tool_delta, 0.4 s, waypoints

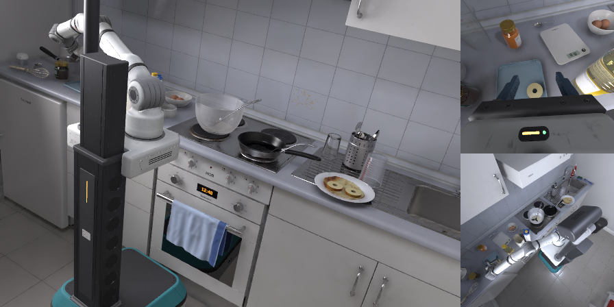R -637 604 2162, 50 67 55, 76 -3 -65, 77. Base. Camera 771, 7 42 90, 99 -16 0

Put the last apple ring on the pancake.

R385475549508503497500 B500500500
